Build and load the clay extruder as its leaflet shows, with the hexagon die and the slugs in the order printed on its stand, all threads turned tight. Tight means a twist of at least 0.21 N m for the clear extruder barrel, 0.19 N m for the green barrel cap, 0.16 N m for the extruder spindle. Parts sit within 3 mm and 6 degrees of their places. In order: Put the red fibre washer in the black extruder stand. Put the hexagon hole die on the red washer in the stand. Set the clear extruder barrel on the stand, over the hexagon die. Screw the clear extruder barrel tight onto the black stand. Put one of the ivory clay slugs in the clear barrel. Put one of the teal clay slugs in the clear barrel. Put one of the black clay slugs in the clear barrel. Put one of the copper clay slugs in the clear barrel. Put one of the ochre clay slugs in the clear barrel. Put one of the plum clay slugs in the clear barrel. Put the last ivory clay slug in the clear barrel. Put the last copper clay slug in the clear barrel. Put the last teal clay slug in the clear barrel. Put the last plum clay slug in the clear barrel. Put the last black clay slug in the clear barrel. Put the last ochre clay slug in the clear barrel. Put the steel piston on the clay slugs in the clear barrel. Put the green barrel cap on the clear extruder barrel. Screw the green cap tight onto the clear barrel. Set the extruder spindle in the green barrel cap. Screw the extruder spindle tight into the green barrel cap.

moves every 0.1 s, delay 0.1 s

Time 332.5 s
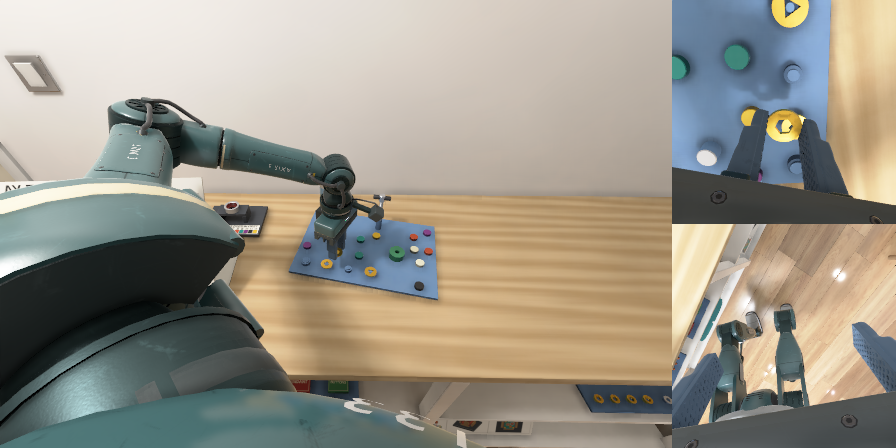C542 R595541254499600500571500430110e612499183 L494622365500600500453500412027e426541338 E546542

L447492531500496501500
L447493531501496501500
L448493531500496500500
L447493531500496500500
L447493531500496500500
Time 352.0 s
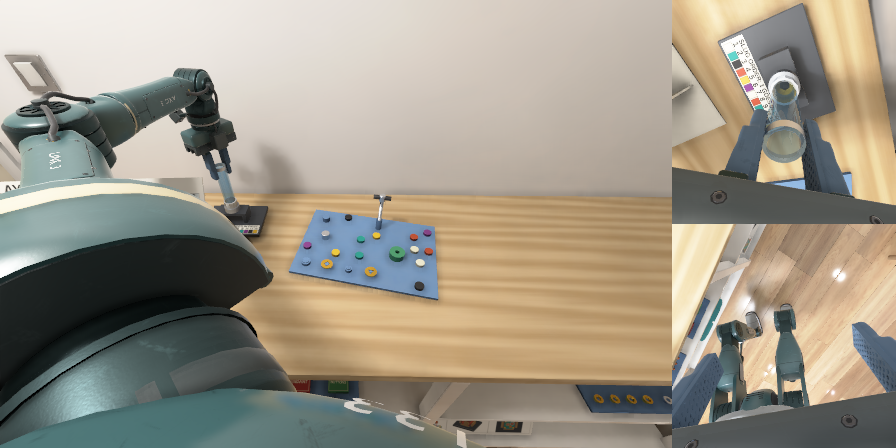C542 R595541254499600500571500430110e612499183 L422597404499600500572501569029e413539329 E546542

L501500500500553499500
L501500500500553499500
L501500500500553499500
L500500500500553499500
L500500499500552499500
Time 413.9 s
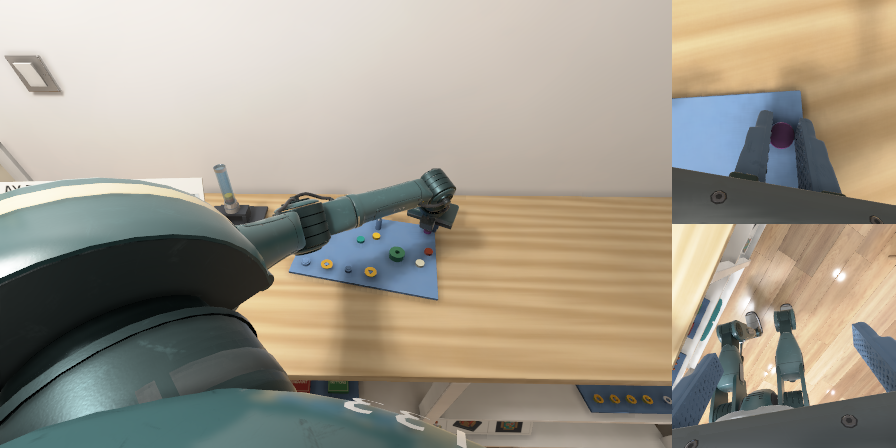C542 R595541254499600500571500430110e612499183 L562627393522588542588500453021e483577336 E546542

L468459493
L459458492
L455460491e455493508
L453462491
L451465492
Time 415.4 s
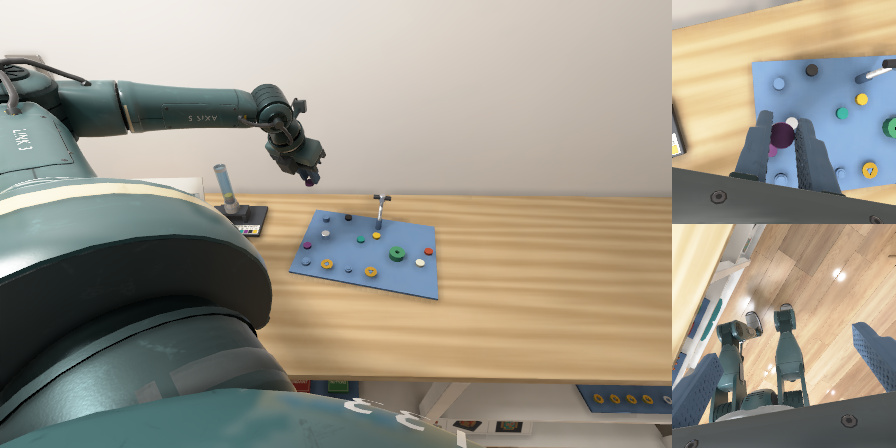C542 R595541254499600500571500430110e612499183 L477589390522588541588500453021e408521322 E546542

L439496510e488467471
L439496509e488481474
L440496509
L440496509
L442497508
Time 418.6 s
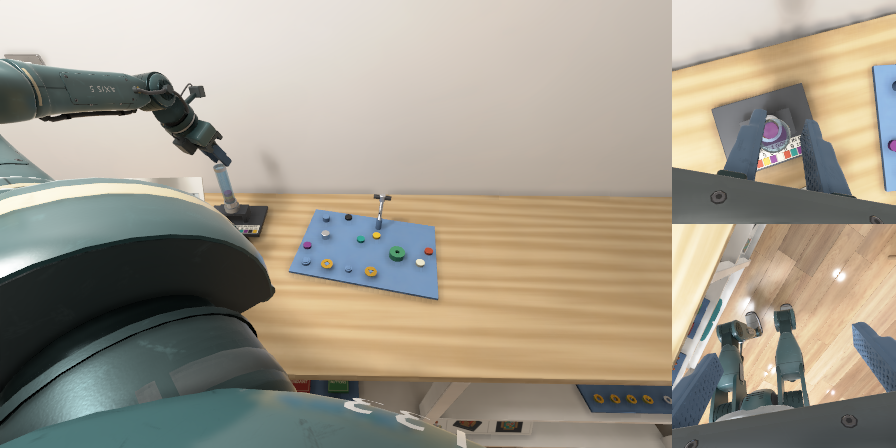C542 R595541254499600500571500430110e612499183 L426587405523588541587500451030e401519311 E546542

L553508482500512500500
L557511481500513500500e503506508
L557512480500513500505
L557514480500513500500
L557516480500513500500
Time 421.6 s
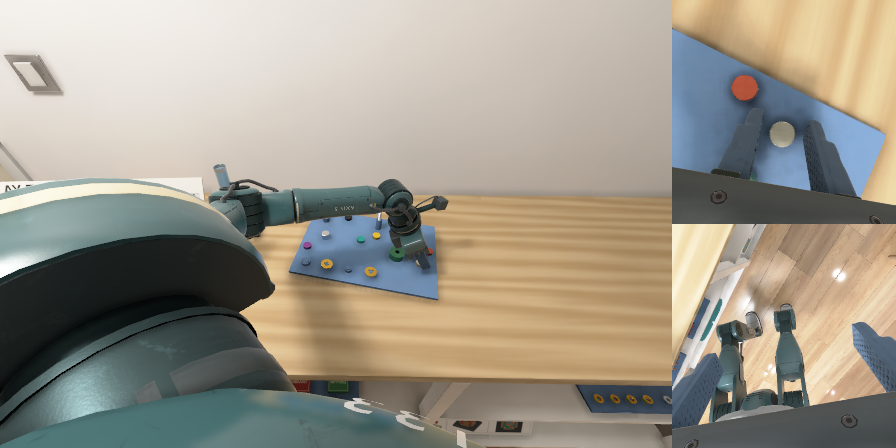C542 R595541254499600500571500430110e612499183 L554633364547588501504500400033e457575339 E546542

hold
hold
L500500500
hold
L500498500
L498486500
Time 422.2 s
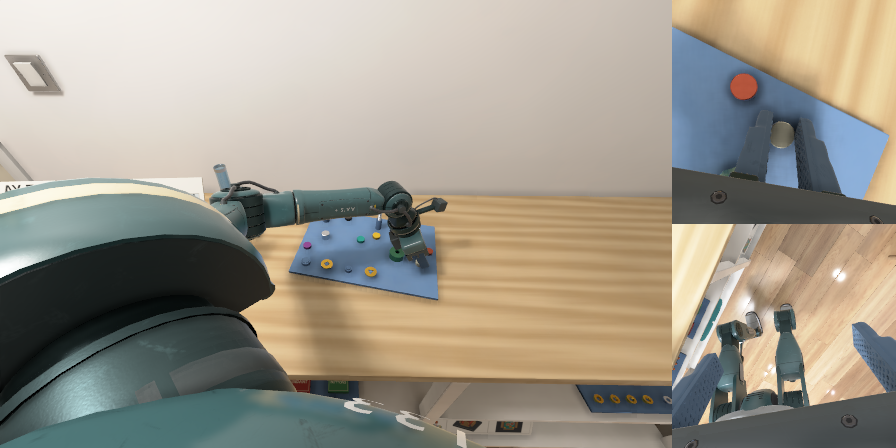C542 R595541254499600500571500430110e612499183 L554633364547588501504499400021e457575339 E546542

L493474502
L477470507500495500500
L460471512500490500500
L449474515500488500500
L446477516500487500500
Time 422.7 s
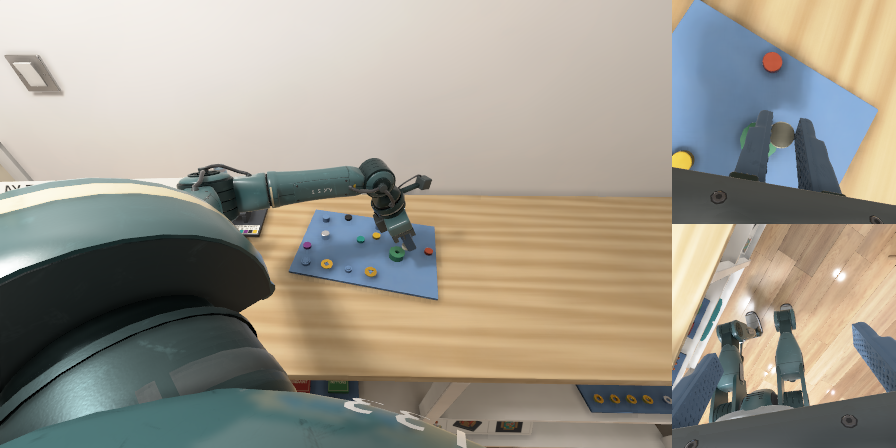C542 R595541254499600500571500430110e612499183 L541619367546588507514500401021e447569340 E546542

L445479515499487500500
L445479516499487500500
L444478516500487500500
L444478516500487500500
L445479516500487500500
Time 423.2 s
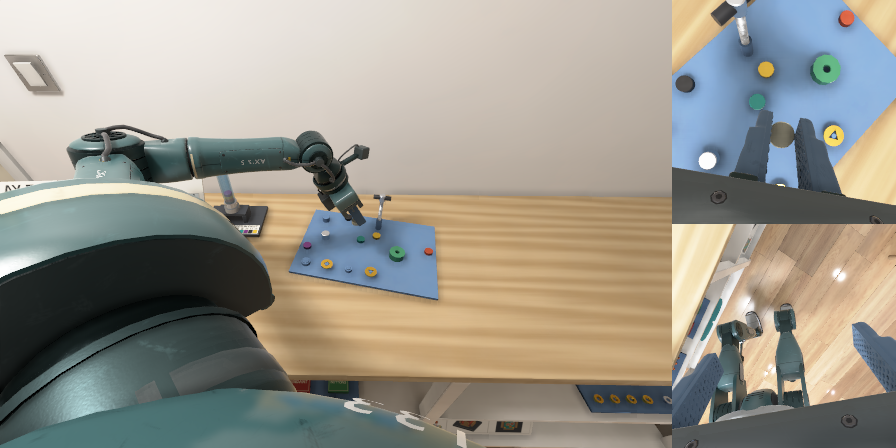C542 R595541254499600500571500430110e612499183 L509607375544588518539500408021e421550334 E546542

L445479516500487500500
L444479515499487501500
L444479516499487501500e480465473
L444479516500487500500e484470473
L444480516500487500500e486473473
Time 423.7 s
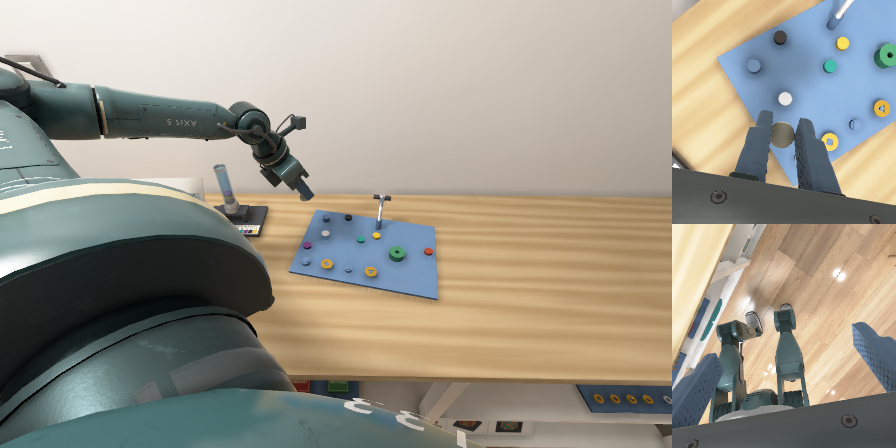C542 R595541254499600500571500430110e612499183 L478595383537588528561500421021e406525320 E546542

L443483516500487501500e489479476
L442486517500487501500
L441490517500487500500
L441493516500487500500
L442496516500487500500
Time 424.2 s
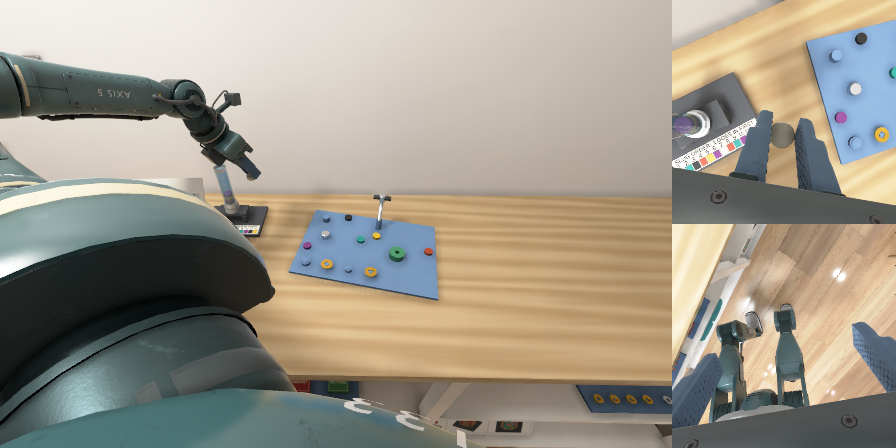C542 R595541254499600500571500430110e612499183 L445587391529588537579499439021e400515307 E546542

L447498515500488500500
L459499511500491501500
L473500507500494501500
L487500503
hold
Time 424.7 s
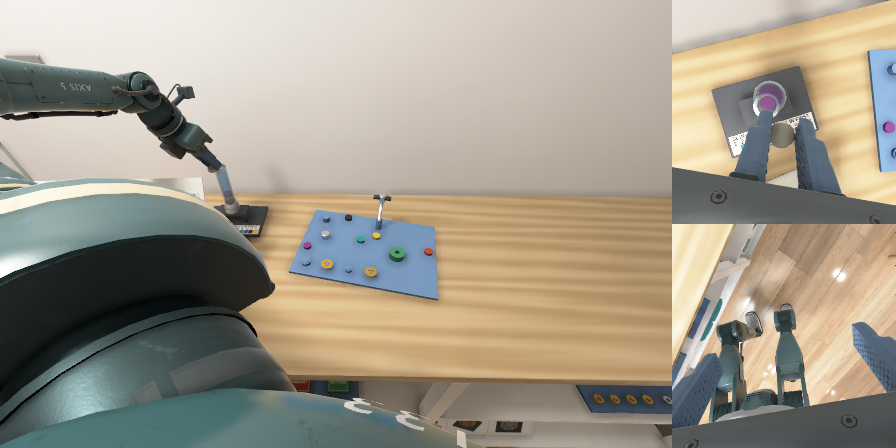C542 R595541254499600500571500430110e612499183 L422586397522588541588500453021e399515304 E546542

hold
hold
hold
L502501512
L504501523
L504505521
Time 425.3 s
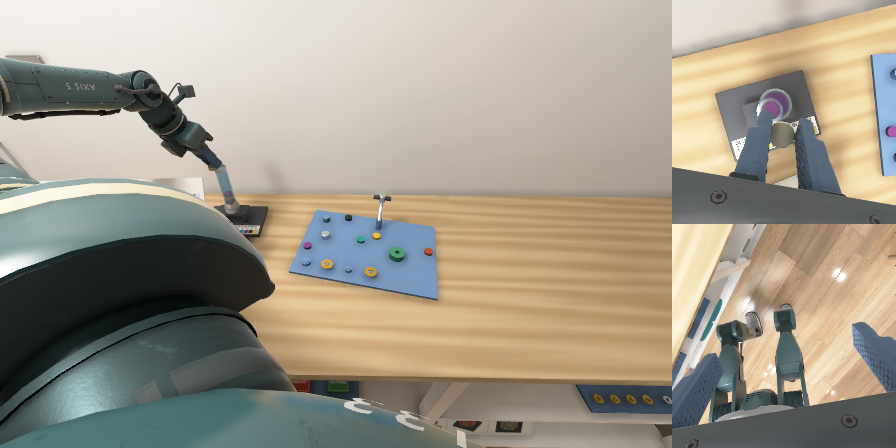C542 R595541254499600500571500430110e612499183 L423586402522588541588500453021e400517308 E546542

L502507513
L501507506501499500500
L500506502
L500504500
hold
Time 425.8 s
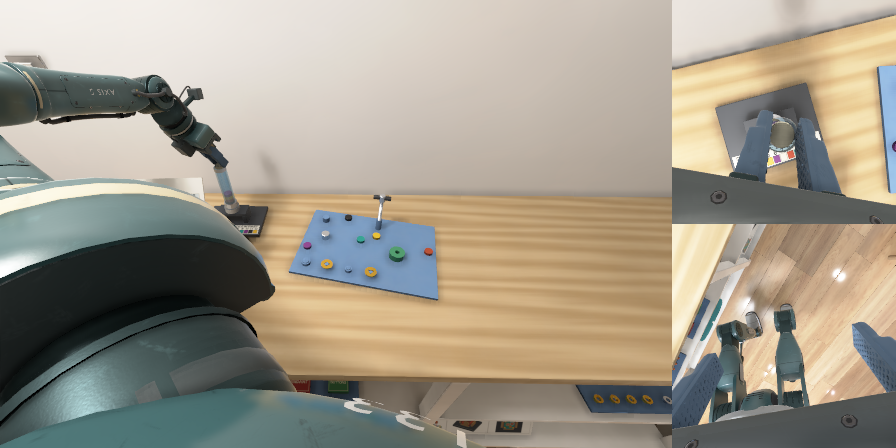C542 R595541254499600500571500430110e612499183 L423589406522588542589500453021e401520311 E546542

hold
L500500500500500500510
hold
hold
hold
L502499500
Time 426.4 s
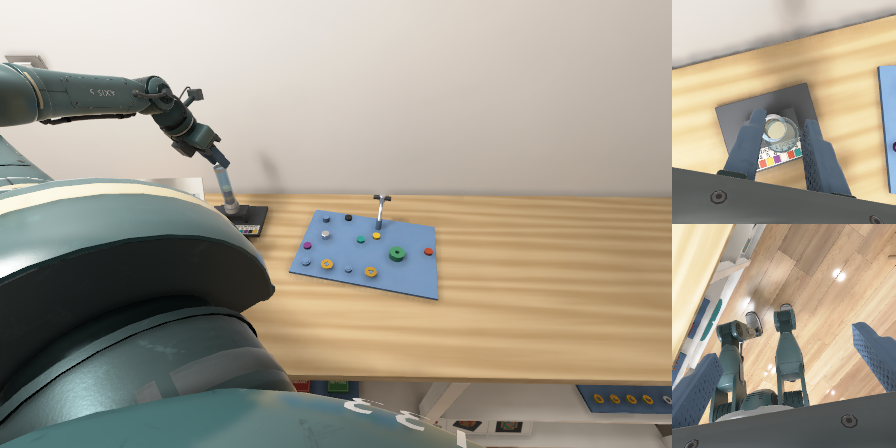C542 R595541254499600500571500430110e612499183 L423589406522588542589500453031e401520311 E546542

L508494500
L517490500
L534495501e504502507
L549504502
L556510501
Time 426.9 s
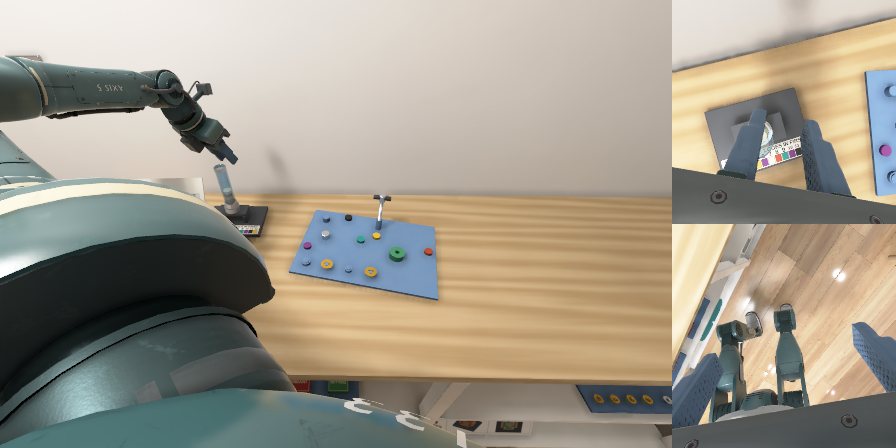C542 R595541254499600500571500430110e612499183 L432587406522588542589500453031e402520313 E546542

L557511499500500500505
L557511496
L556512493
L555514489
L554515486
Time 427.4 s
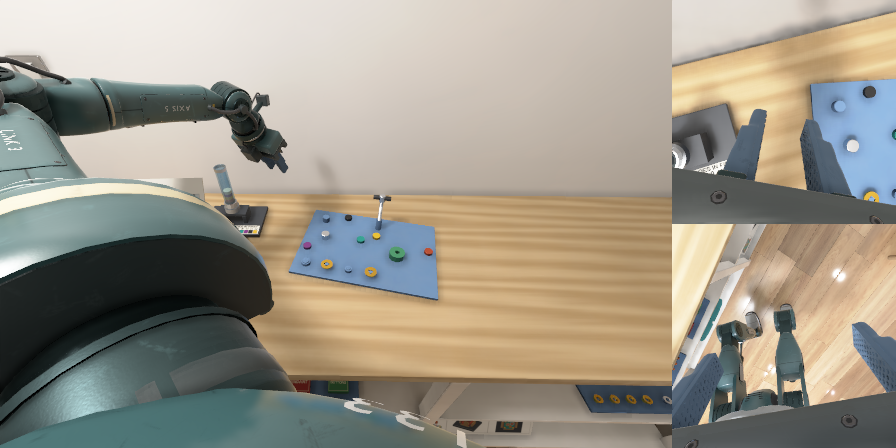C542 R595541254500600500571500430110e612499183 L467594405522588542588500453031e410532325 E546542

L554515483
L553516482
L553516482
L553517482
L553516482
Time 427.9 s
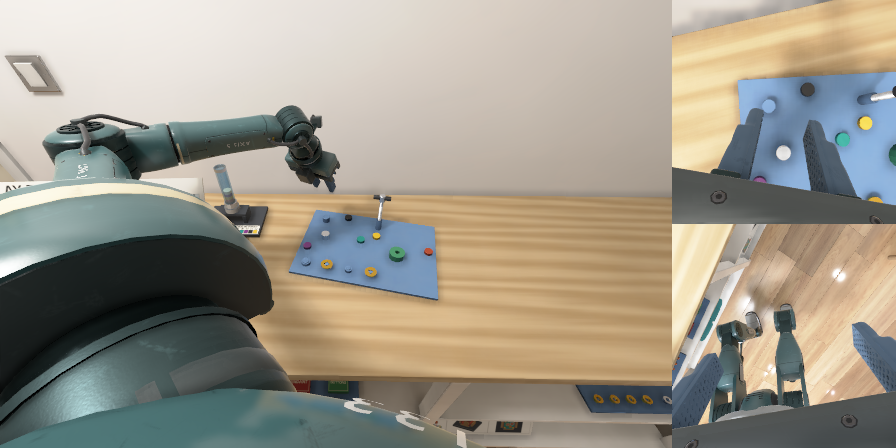C542 R595541254499600500571500430110e612499183 L494602397522588542588500453036e419548333 E546542

L553517481
L553517481e541529510
L553517482e544525508
L552516482
L552516481
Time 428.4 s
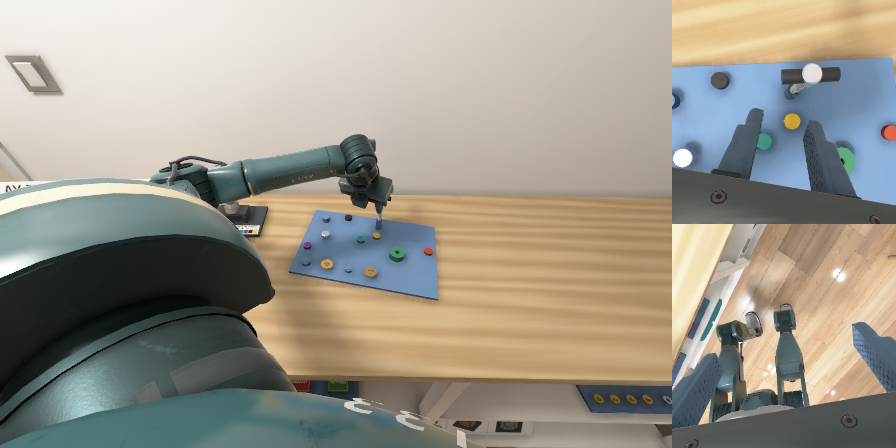C542 R595541254500600500571500430110e612499183 L524611387522588542588500453036e441566340 E546542

L553516482
L552517482
L549518482
L543519484500500500500
L527520490
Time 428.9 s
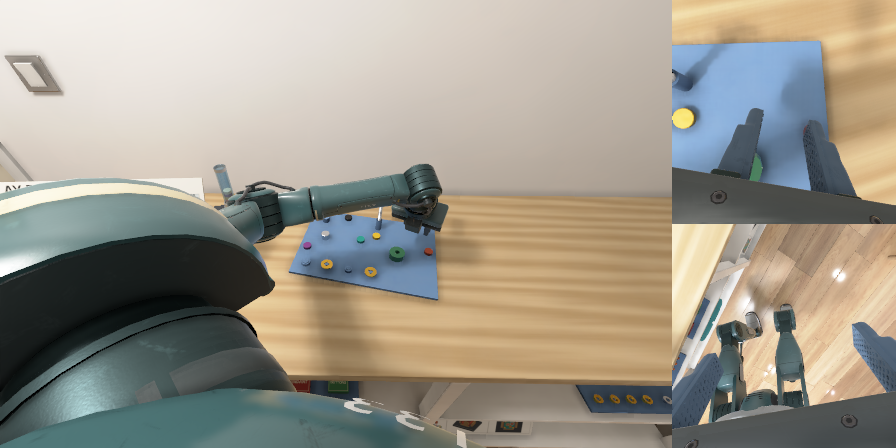C542 R595541254500600500571500430110e612499183 L555622377522588542588500453036e472578338 E546542

L511519496
L502512499
hold
hold
L500506500
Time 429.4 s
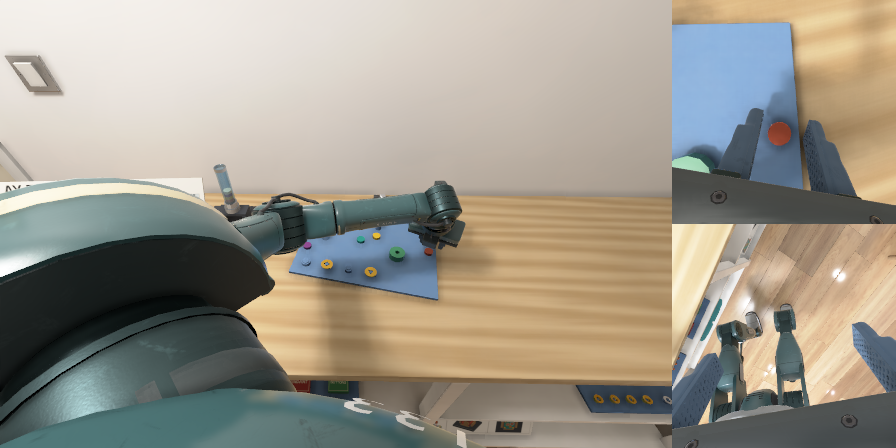C542 R595541254499600500571500430110e612499183 L560628376522588542588500453036e475580336 E546542

L500512500
L500513500
L500510500500500500477
hold
L500501500
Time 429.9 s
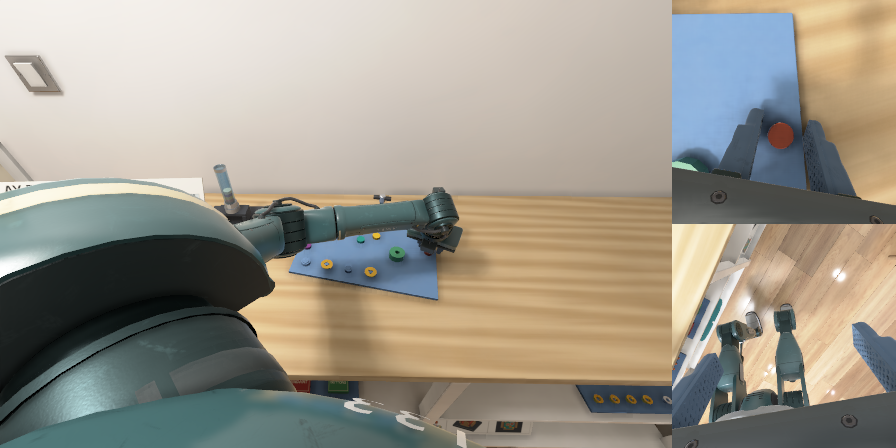C542 R595541254499600500571500430110e612499183 L560633376522588542588500453031e476581335 E546542

hold
L500498500
L498487500
L494476502
L478473504500500500490
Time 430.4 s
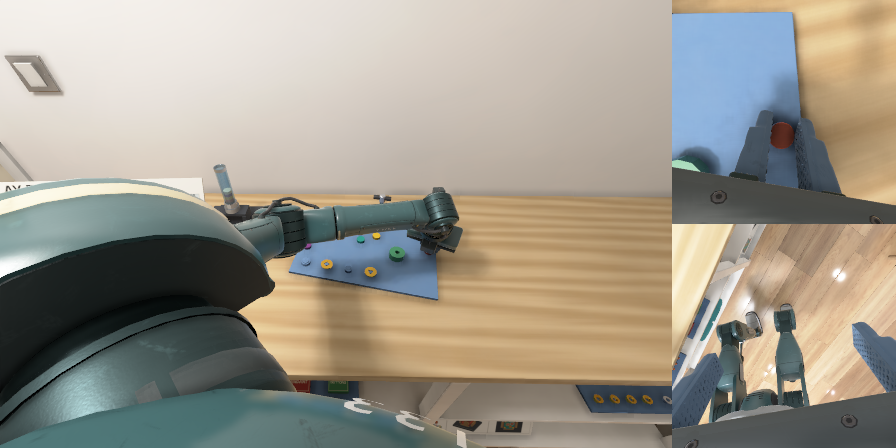C542 R595541254499600500571500430110e612499183 L560629376522588542588500453021e474580336 E546542

L461474507
L450479510
L445483510
L444484510
L445484510
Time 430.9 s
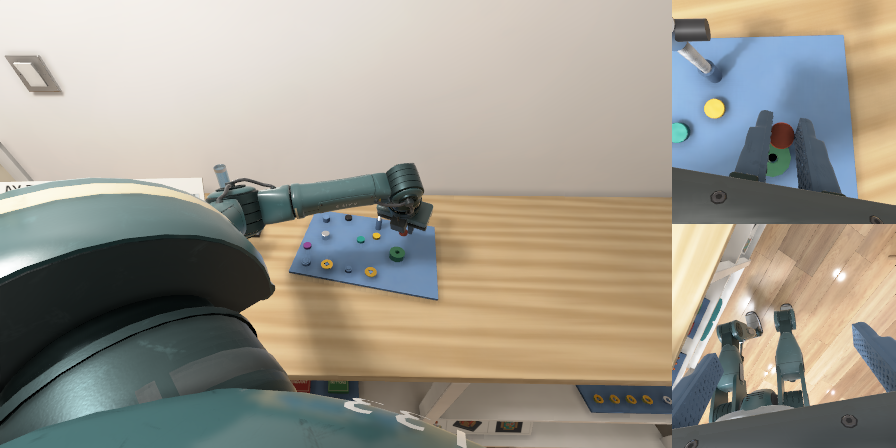C542 R595541254499600500571500430110e612499183 L536617379522588542588500453020e448572339 E546542

L445484510
L445484510
L444484510
L445484510
L445484510
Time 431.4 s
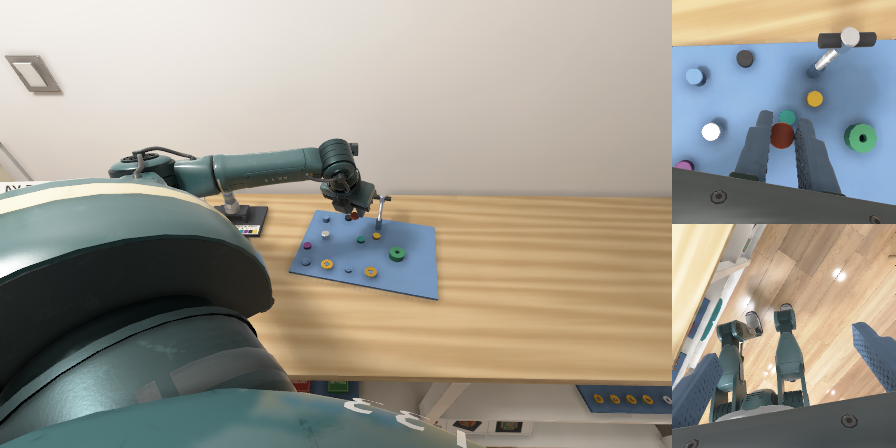C542 R595541254499600500571500430110e612499183 L508609384522588542588500453020e425557335 E546542

L445484511
L446484510
L445484510e479450474
L445484510
L445484511
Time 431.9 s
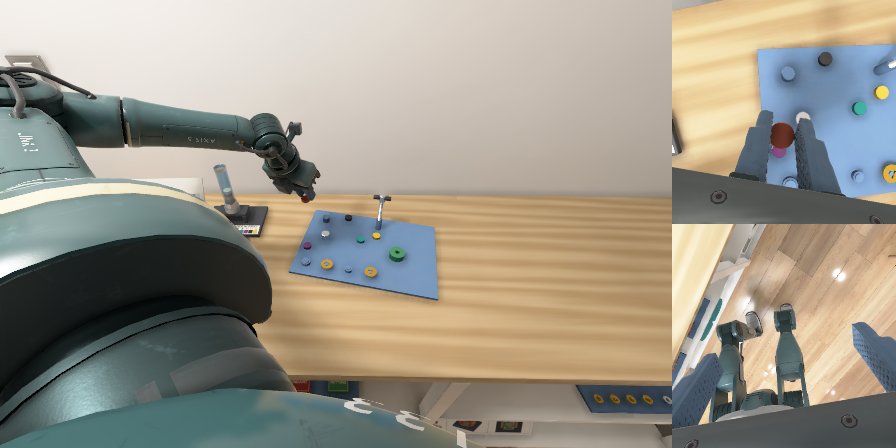C542 R595541254499600500571500430110e612499183 L474599389522588542588500453020e407522320 E546542

L445484510
L445484510
L445484510
L446484510
L448486509
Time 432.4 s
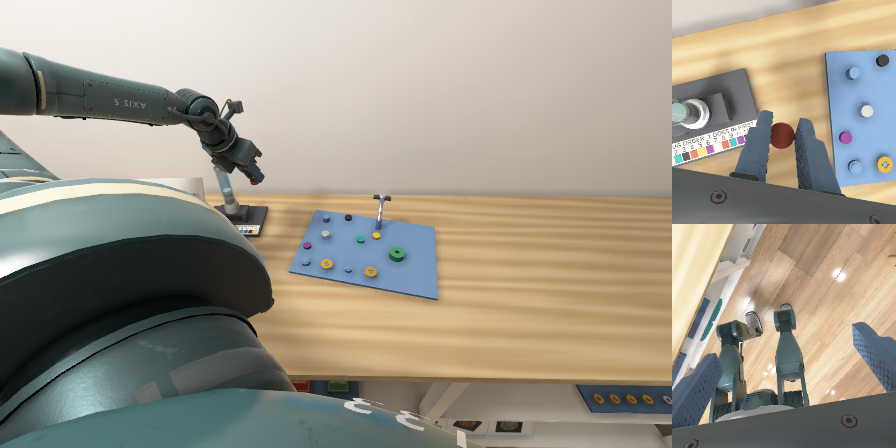C542 R595541254499600500571500430110e612499183 L443589394522588542589500454020e401513307 E546542

L453490509
L464494507
L476498504
L487500502
hold
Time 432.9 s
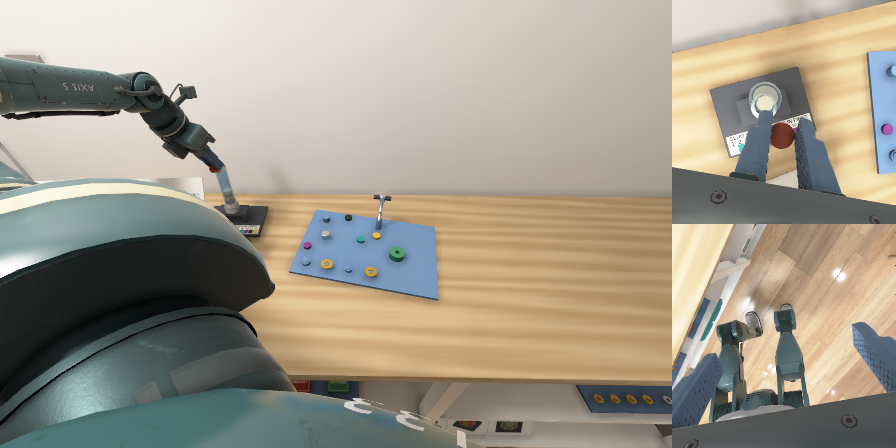C542 R595541254499600500571500430110e612499183 L423585397522588541589500454020e398515304 E546542

hold
hold
L503500512
L505501523500501500500
L504505521
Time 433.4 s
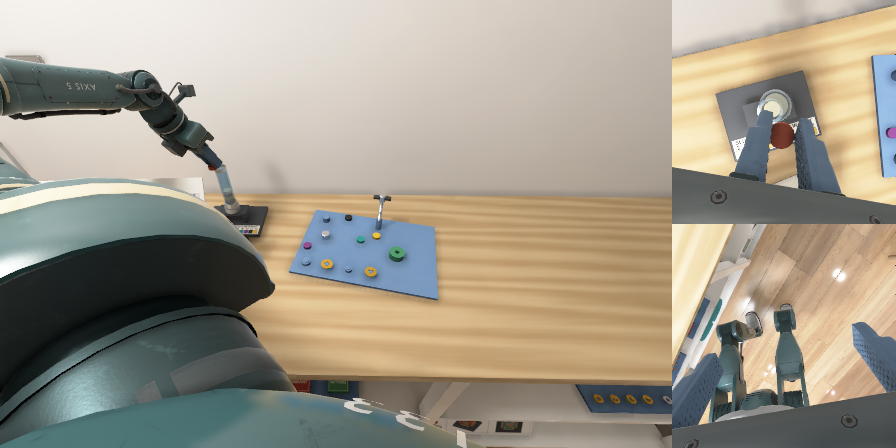C542 R595541254499600500571500430110e612499183 L423586402522589541588500453020e400518308 E546542

L502507513
L501506506
L500505502
L500504500
hold
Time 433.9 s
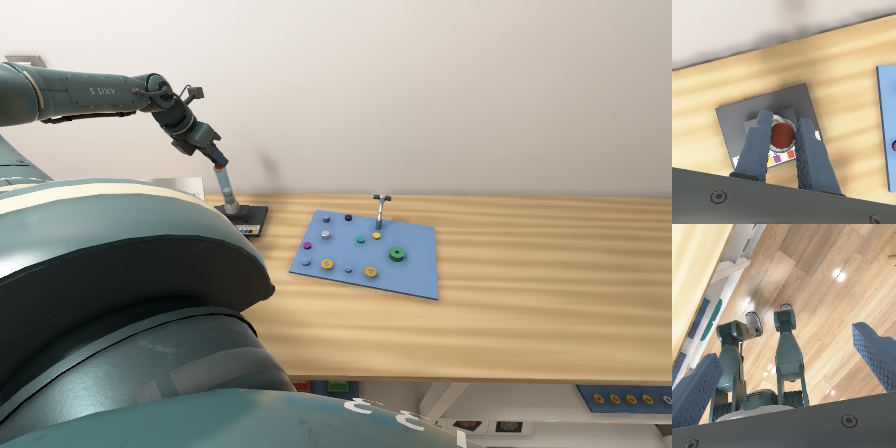C542 R595541254499600500571500430110e612499183 L424588406522588541588500453020e401520312 E546542

hold
hold
L500500500500500499510
hold
L500500500500500500500
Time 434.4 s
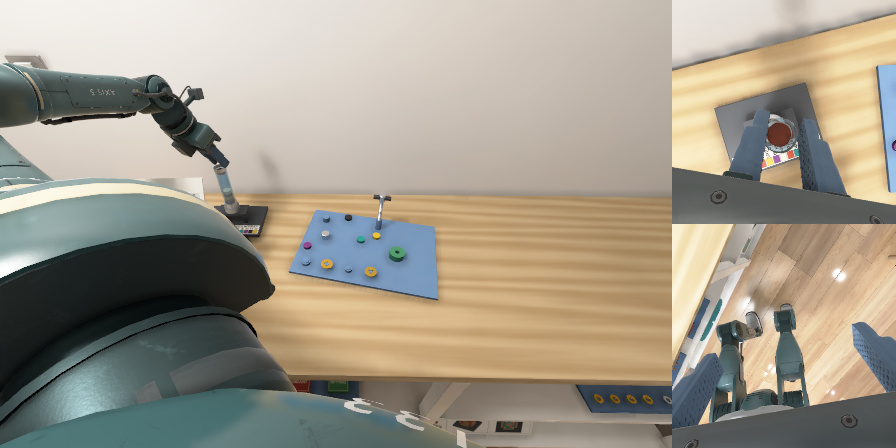C542 R595541254499600500571500430110e612499183 L424589406522588541588500453030e401520312 E546542

hold
L502499500
L509494498
L520492495500502500500e499498497
L536500490500503500500e501499501
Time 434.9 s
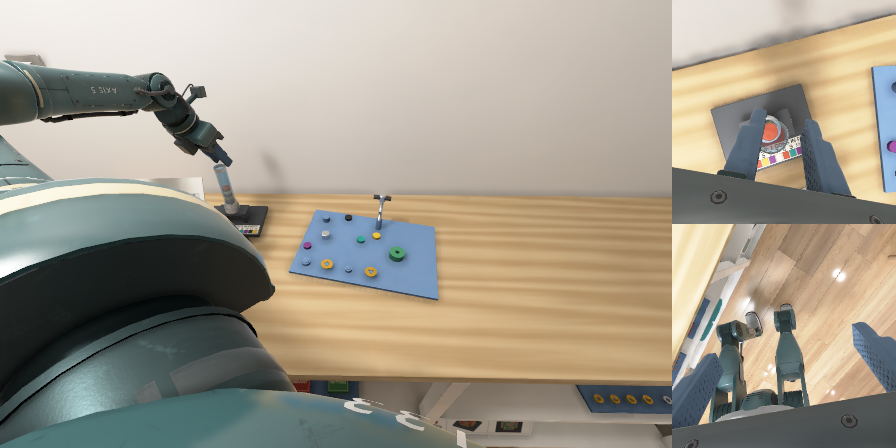C542 R595541254499600500571500430110e612499183 L428587405523588541588500452030e401520311 E546542

L551510487500504500506e504500506
L557517486500504500500
L558520486500504500500
L557522486500505500500
L556524486500505500500
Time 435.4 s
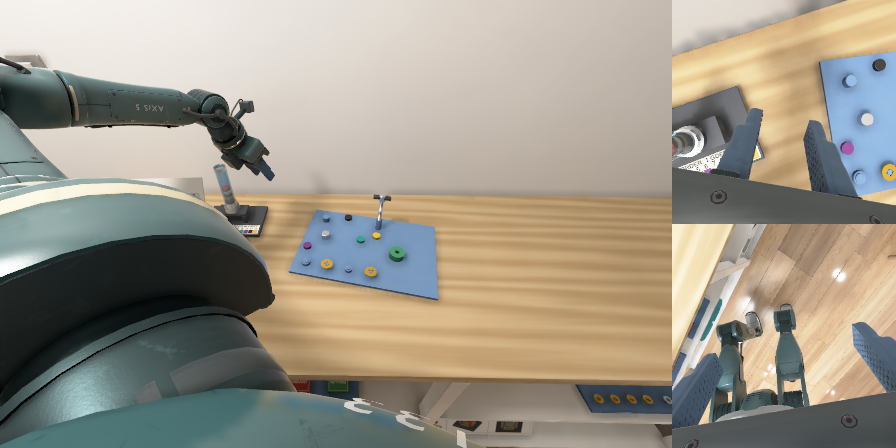C542 R595541254499600500571500430110e612499183 L456595399525588539584500446036e404521316 E546542

L556525486500505499500
L556525486500505499500
L555525486500504500500
L555525486500504500500
L556525486500505500500
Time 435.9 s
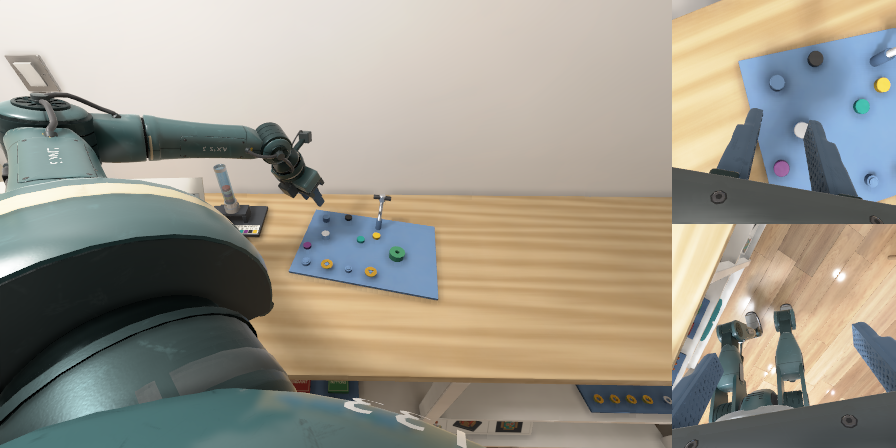C542 R595541254500600500571500430110e612499183 L487609392529588537579500438036e412537328 E546542

L555525487500505500500
L552525488500504500500
L546525488500504500500e534533511
L530524492
L514521497
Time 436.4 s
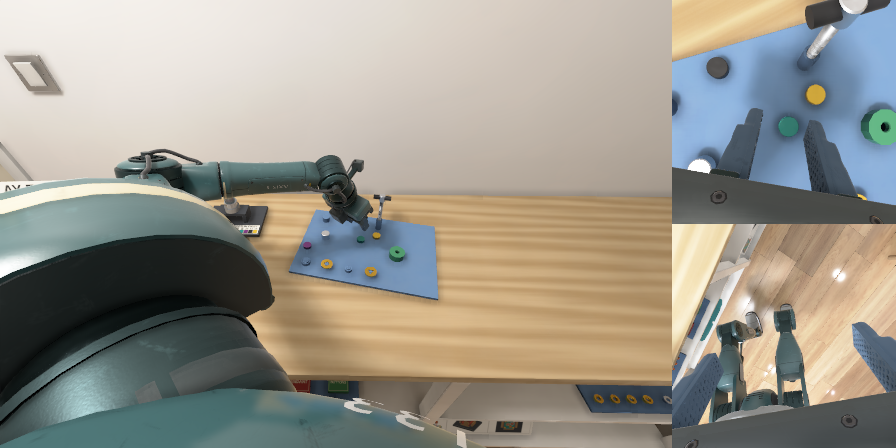C542 R595541254499600500571500430110e612499183 L515623385532589534573500432036e429560337 E546542

L504513499
L500504499
hold
hold
L499507501
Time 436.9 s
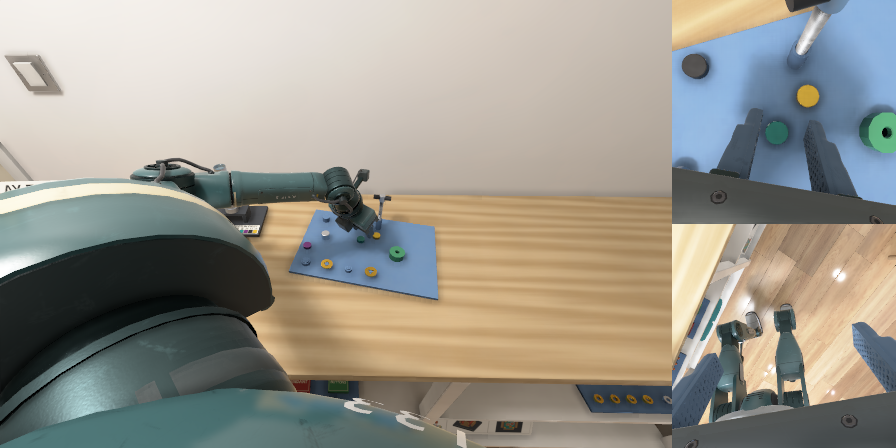C542 R595541254499600500571500430110e612499183 L517627385532588534573500432036e432564337 E546542

L498513501
L499513500
L500510500501500500477
hold
hold
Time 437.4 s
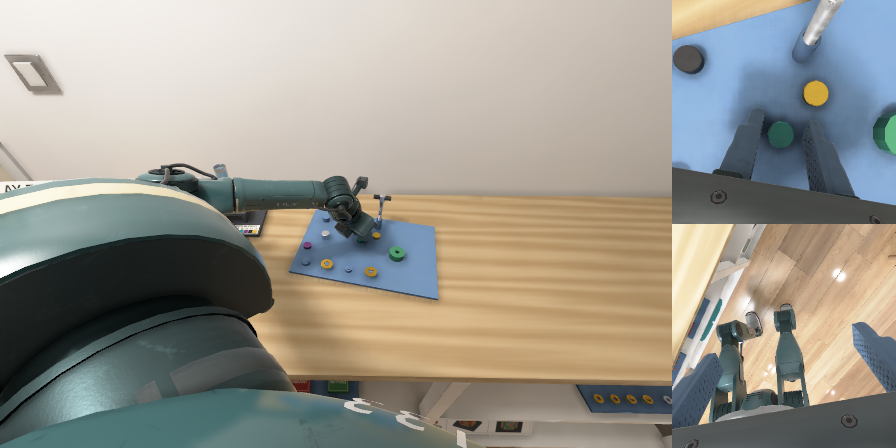C542 R595541254499600500571500430110e612499183 L517633385532588535573500432029e433566337 E546542

hold
hold
hold
L499498500
L498488500500500500490
L495477501
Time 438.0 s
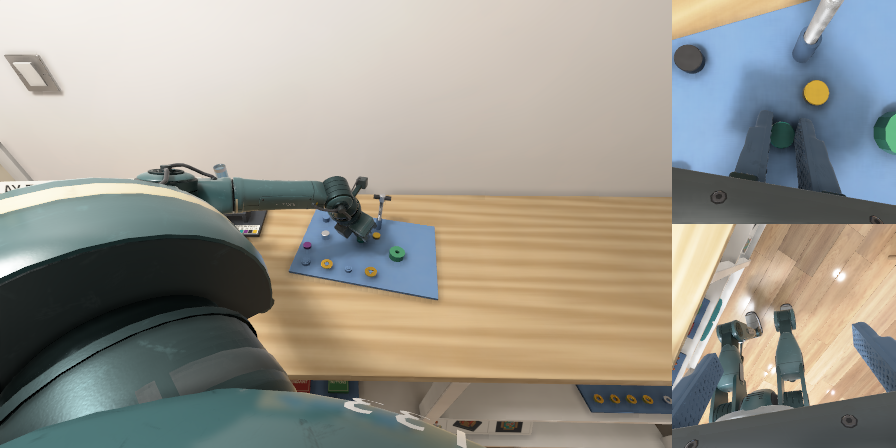C542 R595541254499600500571500430110e612499183 L516631385532588535573500432020e432565336 E546542

L481471503499499500500
L465470505499497500500
L455473507500496500500
L450477508500496500500
L449478508500496500500
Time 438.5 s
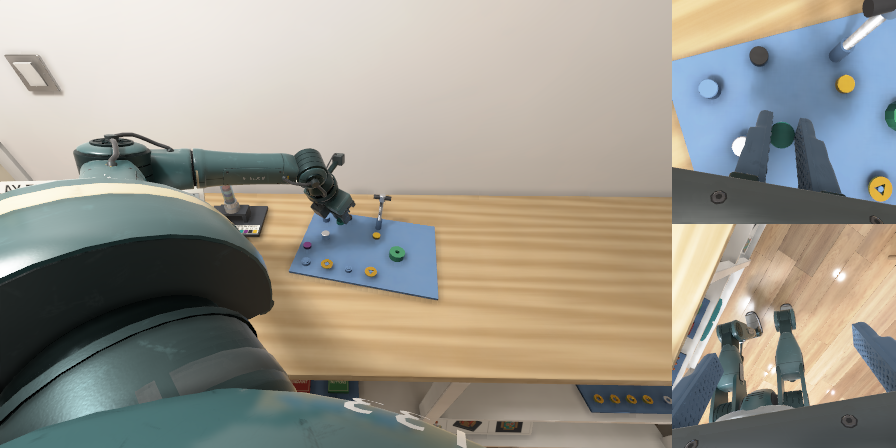C542 R595541254499600500571500430110e612499183 L497616388530588536577500436020e417547332 E546542

L449478508500496500500
L449478508499496500500
L449478508499496500500
L448478508500496500500e485466477
L448478508500496500500e487471476
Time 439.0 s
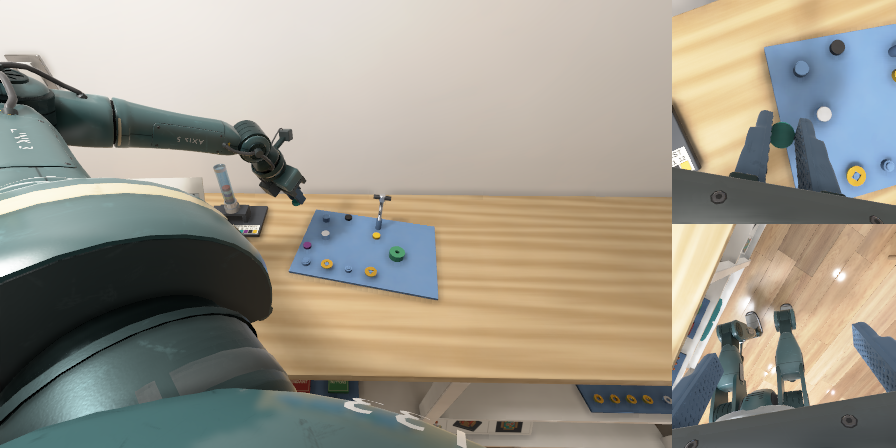C542 R595541254499600500571500430110e612499183 L471604391527588538581500442020e408527323 E546542

L449478508500496500500e489476477
L449479508500496500500
L449478508500496500500
L449478508500496501500
L451480508500496501500
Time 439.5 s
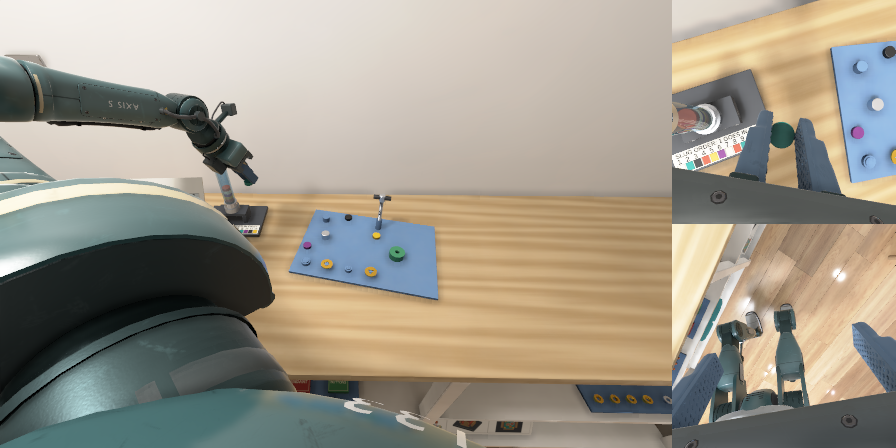C542 R595541254499600500571500430110e612499183 L439591395524588541586500449020e401514308 E546542

L455483507500497500500
L466490505500497500500
L477496503
L489499502
hold
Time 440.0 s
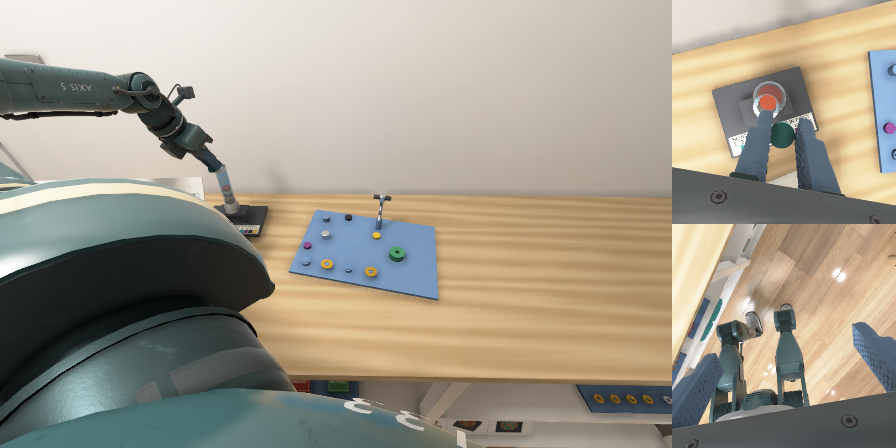C542 R595541254499600500571500430110e612499183 L422585397522588542588500453020e398515304 E546542

hold
L500500500
hold
L501500506
L503501517
L503503521
L502506517
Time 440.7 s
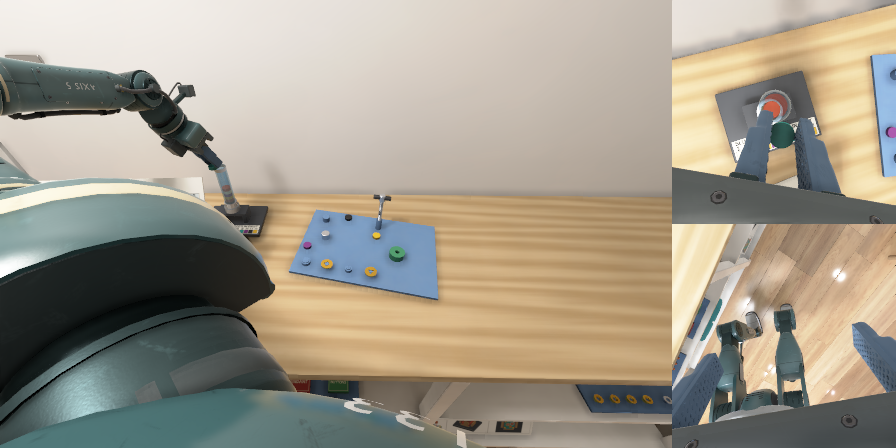C542 R595541254499600500571500430110e612499183 L423586401522588541588500453020e399516307 E546542

L502507510
L501507504
L500505501
hold
hold
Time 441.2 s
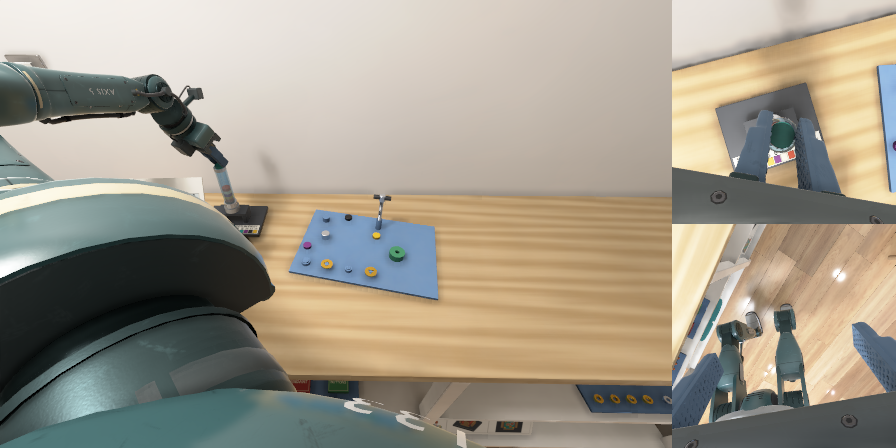C542 R595541254499600500571500430110e612499183 L423589406522588542588500453020e401520311 E546542

hold
L500500500500500500510
hold
hold
hold
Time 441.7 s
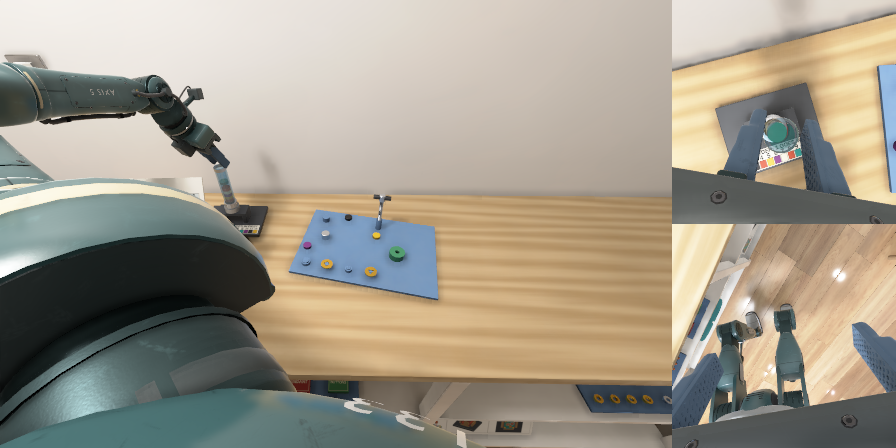C542 R595541254499600500571500430110e612499183 L423589406522588542588500453030e401520311 E546542

L504496500
L511489501
L524490501
L540497501e505503509
L548509497500500500506
